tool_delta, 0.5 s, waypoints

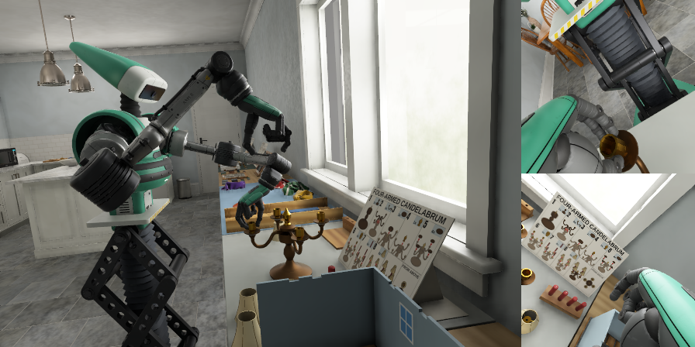R 12 75 798, -1 100 0, 98 1 21, 40, tips 15 9 117, 15 85 118, 6 43 74, -10 40 66, -22 39 59. L -57 339 1079, 0 100 -1, 98 0 18, 23, tips 16 -29 124, 24 -66 126, 6 -66 125, -10 -43 56, -22 -42 51. Base. Camera 538, -1 16 99, 100 8 0

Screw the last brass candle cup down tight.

R500500500500500500501t500500500i500499500m500501500r500500500l500500500 L500500500499501506511t500506500i499494500m500494500r500500500l501500500 B500500500
